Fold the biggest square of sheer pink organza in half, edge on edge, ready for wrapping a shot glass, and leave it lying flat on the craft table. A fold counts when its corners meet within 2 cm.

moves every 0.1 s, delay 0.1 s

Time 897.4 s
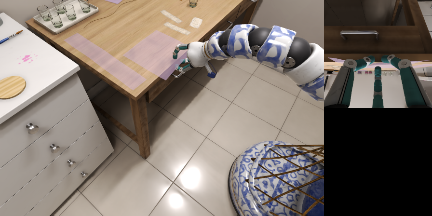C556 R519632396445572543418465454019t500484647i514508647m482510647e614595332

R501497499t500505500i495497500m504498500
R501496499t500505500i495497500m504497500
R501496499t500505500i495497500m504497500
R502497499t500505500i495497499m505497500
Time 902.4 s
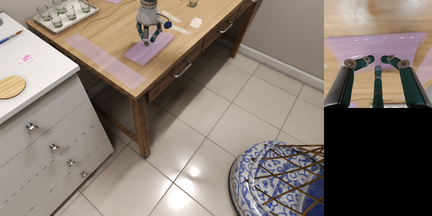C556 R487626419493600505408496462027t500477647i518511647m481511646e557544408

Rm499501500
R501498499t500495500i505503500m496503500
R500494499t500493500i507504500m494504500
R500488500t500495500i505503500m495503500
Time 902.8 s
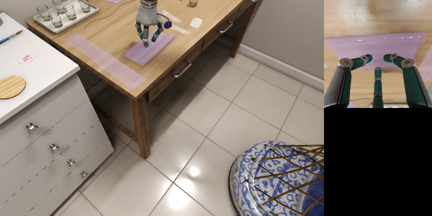C556 R487625419493600505408496462037t500473647i523513647m477513647e557544408

R502482499502500502500t500486500i513507500m487508500
R505479497504499504500t500495500i505503500m495503500
R510484494505498506500t500485500i513508500m487508500
R513491492506497507500t500478500i519511500m480511500
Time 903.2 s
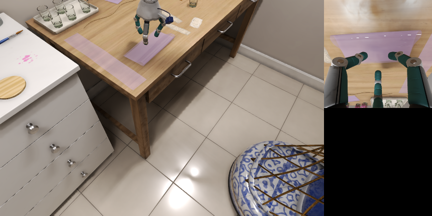C556 R488619419489599509408493461058t500463647i532519647m468519647e562546406

R513495491506497508500t500494500i505503500m494503500
R511497491506497508500t500490500i510506500m490506500e526523471
R510497493505498506500t500484499i515508499m485508499e521520470
R507499495503499504500t500477500i522512500m479512500e513518474
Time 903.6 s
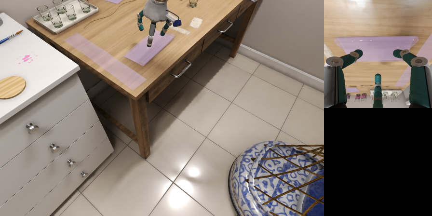C556 R492618416479597514411487457091t500446647i546527647m454527647e572554396

R505499498t500481499i517510499e506513482
R502500499501500501500
hold
R501500499t500499500
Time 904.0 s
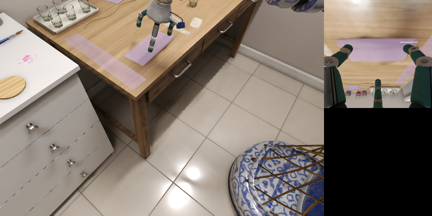C556 R493618416477596516411486457129t500427646i563536647m437536647e573558391

hold
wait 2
R500501499
R500508499
R499517499500499500500
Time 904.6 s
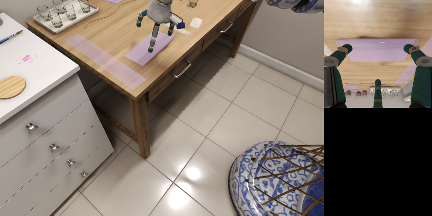C556 R493618416477596516411486456129t500427646i563537646m437536647e573558391

R499519499
R499517500
R498512501
R498510502
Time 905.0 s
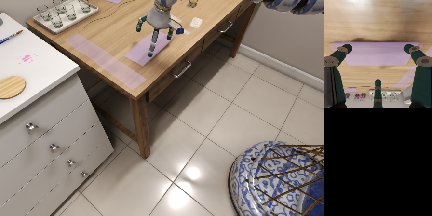C556 R492625416477596515411486456129t500427646i563537646m437536647e573561392

R498508502
R499507501
hold
R500502498
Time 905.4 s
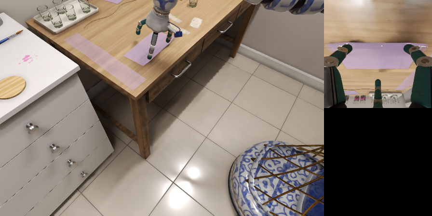C556 R492628417477596515411486456129t500427646i563537646m437536647e573563394

R500500498
hold
hold
R500494499
R500487499
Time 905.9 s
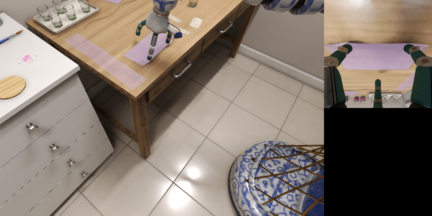C556 R491628417477596515411486456129t500427646i563537646m437536647e573563394

R500475499
R501465499500500499500
R501458500499500497500
R500457501497500496500
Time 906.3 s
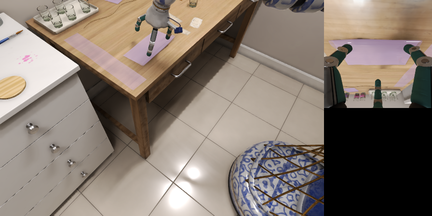C556 R492619417478596515411486456129t500427646i563537646m437536647e572556394

R499461501496500495500
R500469500496500495500e489469521
R500480499e493478515
R500490499e497487510
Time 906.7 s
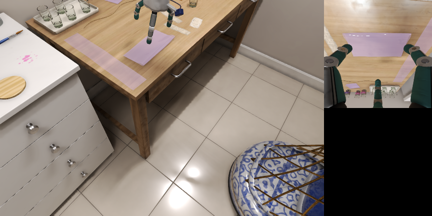C556 R491606417483598511411489456129t500427646i563537646m437536647e568546400

R501498498
hold
hold
hold
